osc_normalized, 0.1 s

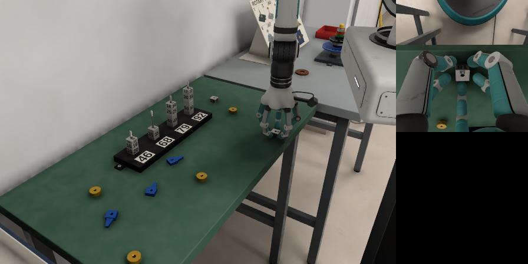R 279 -221 22, -2 4 -100, 97 26 -1, 41, tips 0 -28 147, 27 -9 146, 17 23 147, -17 23 147, -28 -8 146. Base. Camera 295 741 599, 20 -83 -53, -97 -22 -2

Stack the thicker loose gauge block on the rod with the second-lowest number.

[0.000, 0.000, 0.070, 0.005, 0.011, -0.007, 0.48, 0.000, 0.000, 0.000, 0.000, 0.000, 0.000, 0.000, 0.000, 0.000, 0.000, 0.000, 0.000, 0.000, 0.000, 0.000, 0.000, 0.000, 0.000]
